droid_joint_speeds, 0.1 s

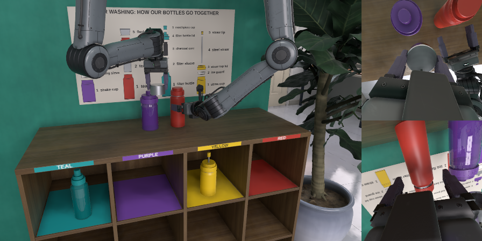R joints -12 13 -53 71 44 19 -155, 378 -77 1017, 96 21 -16, -21 98 3, 94. L joints -2 15 -49 115 32 -91 0, 344 49 1126, 23 -8 -97, -32 -95 0, 65. Torso joints 768. Base. Camera -792 275 1354, 91 -26 -32, -28 -96 0

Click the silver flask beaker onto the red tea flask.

[0.00, -0.01, 0.00, -0.01, 0.00, 0.00, 0.00, 0.00, 0.45, -0.58, 0.06, -0.56, -0.35, -0.17, -0.35, 0.41, 0.000, 0.000, 0.000, 0.00]
